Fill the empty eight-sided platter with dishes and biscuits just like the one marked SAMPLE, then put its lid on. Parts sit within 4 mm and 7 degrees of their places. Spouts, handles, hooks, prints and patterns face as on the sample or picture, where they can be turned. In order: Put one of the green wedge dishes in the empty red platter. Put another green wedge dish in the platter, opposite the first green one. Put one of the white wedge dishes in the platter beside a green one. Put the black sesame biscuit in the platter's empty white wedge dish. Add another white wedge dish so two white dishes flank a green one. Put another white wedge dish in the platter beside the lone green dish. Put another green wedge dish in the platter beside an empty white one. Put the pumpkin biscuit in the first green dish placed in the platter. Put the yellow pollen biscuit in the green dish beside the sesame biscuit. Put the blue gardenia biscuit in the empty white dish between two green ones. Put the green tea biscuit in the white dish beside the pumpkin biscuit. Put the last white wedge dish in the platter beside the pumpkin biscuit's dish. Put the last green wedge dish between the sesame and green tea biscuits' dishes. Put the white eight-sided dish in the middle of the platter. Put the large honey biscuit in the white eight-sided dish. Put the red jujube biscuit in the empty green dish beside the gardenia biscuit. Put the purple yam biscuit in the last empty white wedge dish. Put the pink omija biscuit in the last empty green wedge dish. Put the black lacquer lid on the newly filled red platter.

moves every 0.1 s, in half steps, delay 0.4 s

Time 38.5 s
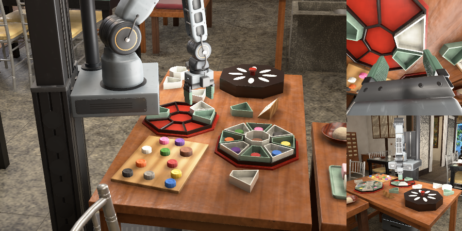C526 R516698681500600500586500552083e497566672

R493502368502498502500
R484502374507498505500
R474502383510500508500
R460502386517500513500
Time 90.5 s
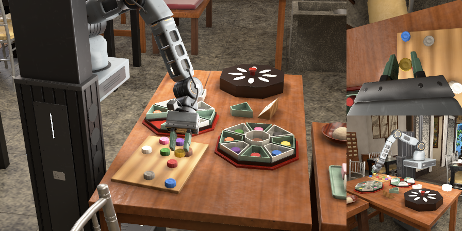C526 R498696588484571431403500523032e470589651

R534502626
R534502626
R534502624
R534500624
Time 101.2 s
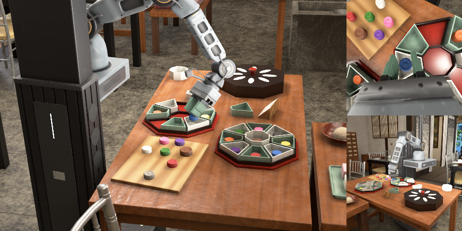C526 R508701660440570462447500585032e488597685

R500522500
R500524500
R500522500
R502520498500500500504
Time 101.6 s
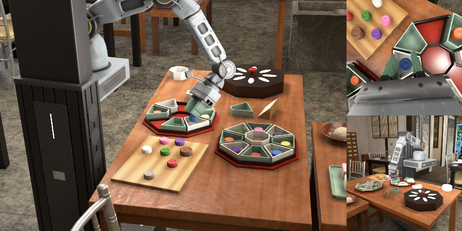C526 R508702661439571464449500586032e488598685

R502514498
R502506498
hold
hold
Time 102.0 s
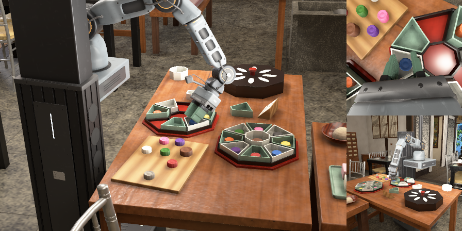C526 R508707661439571464448500586032e490602685

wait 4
R500498502
R498490502
R498478500
R500458498
R497446495500500500510
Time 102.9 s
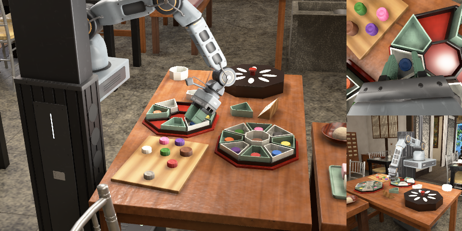C526 R508708660439571464448500586036e490603684

R489456480
R478476458
R463492426
R449498403
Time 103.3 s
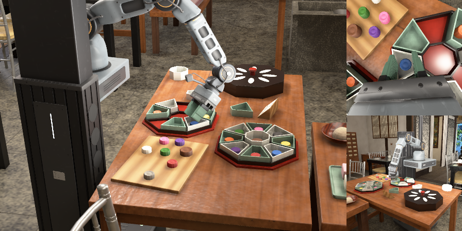C526 R508704660439571464448500586036e489599685

R443500392500498500500
R442500388
R442500388
R442500390
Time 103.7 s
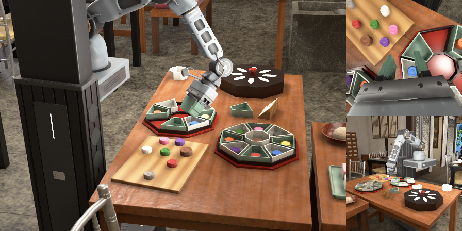C526 R503697651439571464448500586046e485593679

R450504405
R461508425
R475514452498498500500
R489518478
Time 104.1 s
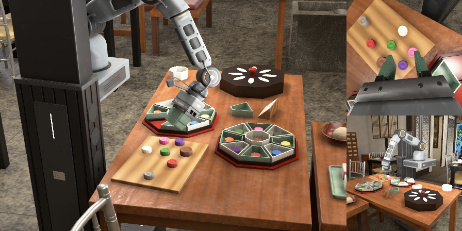C526 R491697627440571464448499585046e479590664

R499512494
hold
R500500500
hold
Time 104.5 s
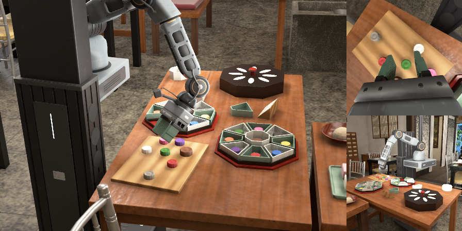C526 R482699611440571463448500585046e474592654

hold
R505502503
R510506506
R508516506
R503526503500502500497
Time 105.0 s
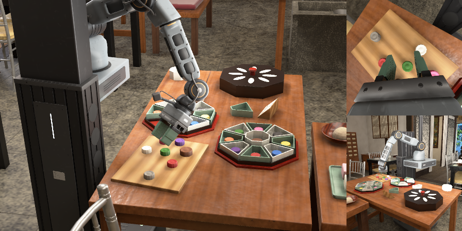C526 R482701610440571463447500585046e474593653

R500530500
R500530500
R500520500
R500510500500498500497
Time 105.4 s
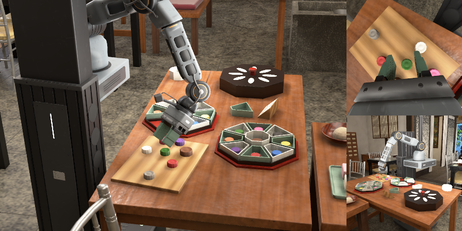C526 R483703611440571463447500585046e476595654

hold
R500500500500500500497
hold
R500500500500500500497
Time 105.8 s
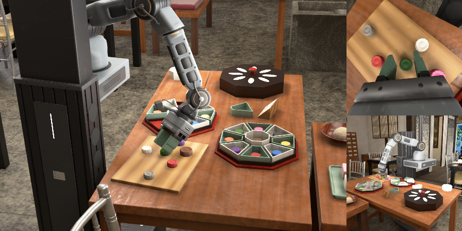C526 R483708611440571463448500585040e477600653

hold
R500500500500500500497
hold
hold
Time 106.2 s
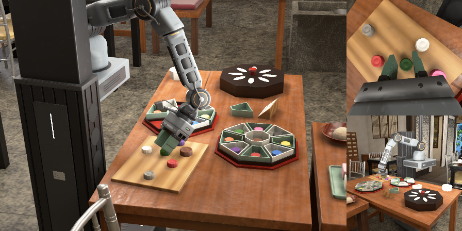C526 R483709611440571463448500585034e477600653

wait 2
R500490500
R501478504
R500454516
R499440533
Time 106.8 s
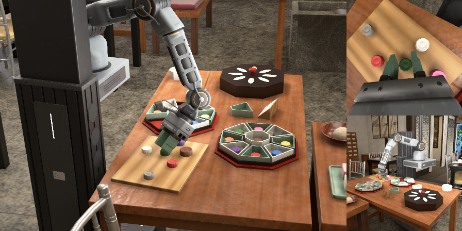C526 R483709611440571463448500585032e477600653

R500446566
R503466596
R504484618
R502496627
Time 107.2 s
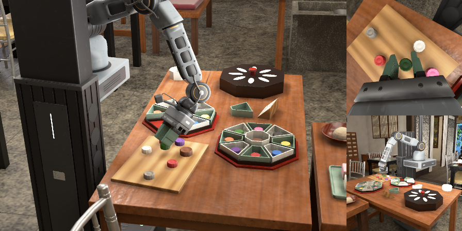C526 R483702613440571463448500585032e476596654

R502502629
R503502631
R503502631
R503502631
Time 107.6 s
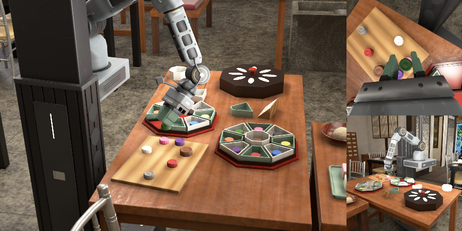C526 R483695634440571462447500585032e477585666

R503502631
R503502631
R503504624502500498500
R503508614
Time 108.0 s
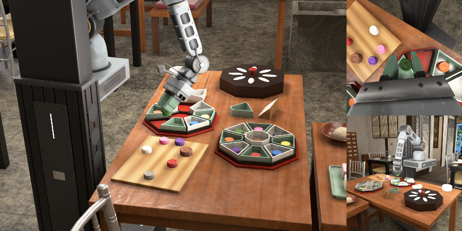C526 R484695662440570462447500585032e480582683

R501520586
R500530555
R502524528
R503512512
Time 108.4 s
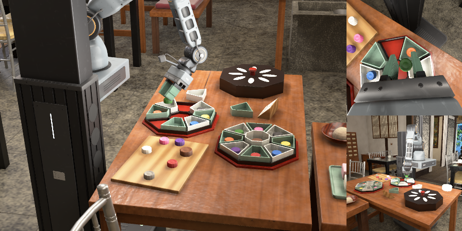C526 R484696689441571462447501585032e481582701

R500504502
hold
hold
hold
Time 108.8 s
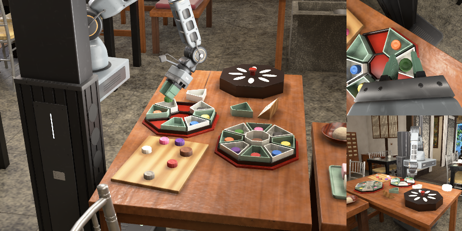C526 R484700700440571462447501585032e482586710

hold
R501502494500502502500
R500504490500504502500
R501510494
R500518498
R500522500
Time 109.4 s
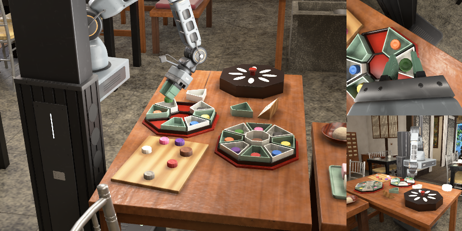C526 R484700700440571463447500585032e482587710

R500524500
R498524502
R498520502500500500503
R498512502
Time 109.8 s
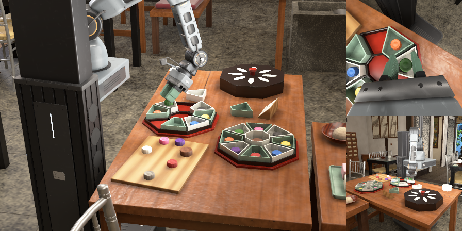C526 R484703698439570464449500586032e484589709

R500506502
hold
hold
hold
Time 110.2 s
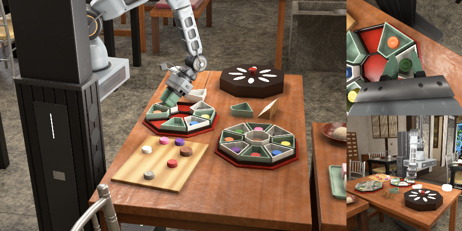C526 R484708699439570464449500586032e485593710

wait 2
R500500500
R500498498
R500490498
R502478500
R505462505503496497500
R513452511506490492540
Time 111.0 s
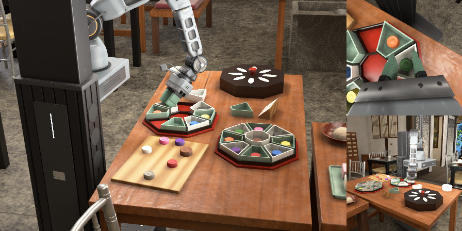C526 R484708699439570464449500586035e486594710

R531466528514476480540
R551488546524460470540
R567500563533448464540
R576504573543442462540
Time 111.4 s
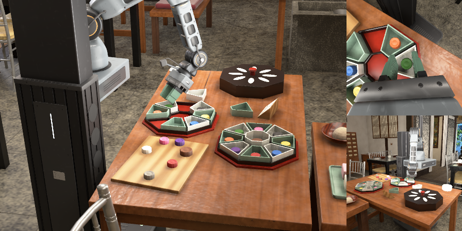C526 R485702699441572464447499585035e484589710

R577504579549440464540
R572502576551440470540
R560502566544450478535
R546504549534464486500
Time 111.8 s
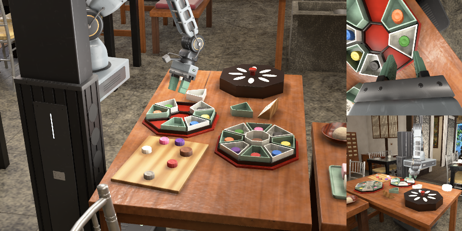C526 R497700710471590466423499564046e477580714

R527510527521478493500
R511514512510490498500
hold
R500504500
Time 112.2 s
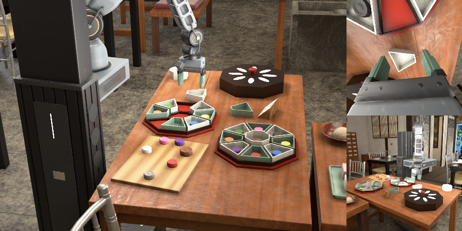C526 R511700726498600493404500528082e473576715

hold
hold
hold
R502502510
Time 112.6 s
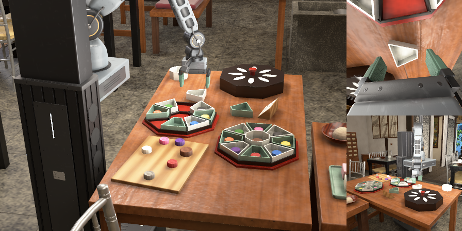C526 R513702728500600500402500521094e475578715

R504506520502502500500
R505514521
R504524516500502500500
R502532508
R502534502
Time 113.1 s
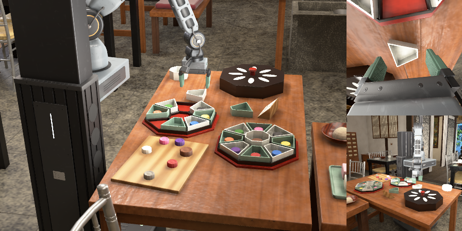C526 R513703730500600500402500521094e475578715

R500532500
R500528500500500500474
R500518500
R500510500
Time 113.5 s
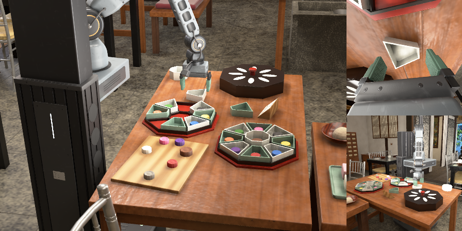C526 R514708732500600500403500523094e477582718

hold
hold
hold
hold
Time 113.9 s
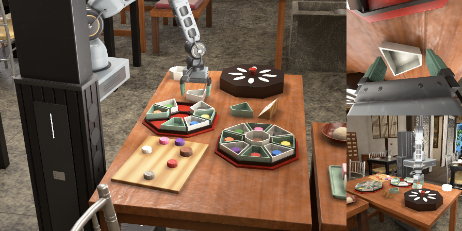C526 R514714732500600500403500523094e480587719

hold
hold
R500490500500500500493
R500478498500502500504
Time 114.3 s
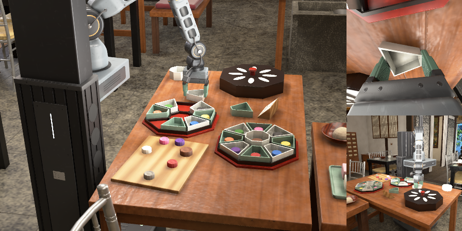C526 R514714732500600500403500523073e480587719

R493452489500510500500
R487432478500522500500
R479436460500544500500
R468452440500566502500
R459474427500580502500
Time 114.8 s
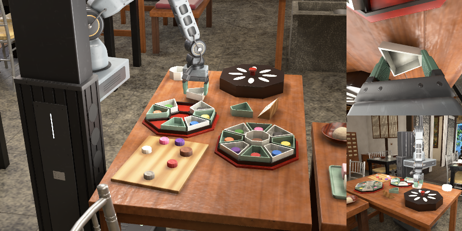C526 R514710732500600500403500524073e479585718

R456490424500584500500
R456498422498586500500
R456500422498586500500
R455500420500588500500
